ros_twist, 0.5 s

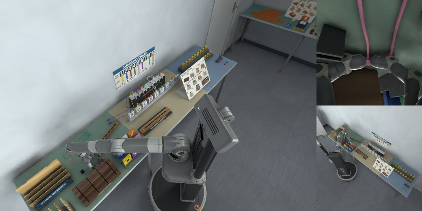R 679 7 8, -49 -1 -87, -17 -98 11, 6, tips 0 -17 158, 30 117 164, 0 11 160, -30 113 166. Base. Camera 154 574 1442, 5 -64 -76, -100 -7 0

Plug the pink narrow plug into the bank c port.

twist: {linear: {x: 0.000, y: 0.000, z: 0.067}, angular: {x: 0.00, y: -0.02, z: 0.02}}
gripper: {position: 0.000}
thumb: {thumb_x: 0.000, thumb_y: 0.004, thumb_z: -0.001}
index: {index_x: 0.000, index_y: -0.003, index_z: 0.000}
middle: {middle_x: 0.000, middle_y: 0.000, middle_z: 0.000}
ring: {ring_x: 0.000, ring_y: -0.024, ring_z: 0.012}
cmd_vel: {linear: {x: 0.000, y: 0.000}, angular: {z: 0.000}}
